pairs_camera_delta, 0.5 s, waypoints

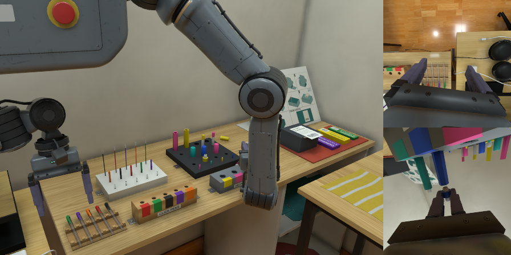R 193 64 1082, -6 -40 92, -100 1 -6, 19. L -286 173 718, 13 97 22, -93 19 -32, 94. Base. Camera 624, 2 -91 -40

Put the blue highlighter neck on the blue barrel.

R: position x=+1 y=+3 z=+2 rotation rx=+0.1 ry=+0.0 rz=+0.2 grip=-8 | L: position x=+1 y=+0 z=+0 rotation rx=+0.0 ry=+0.0 rz=-0.1 | base forward=+0 left=+0 turn_left=+0.0
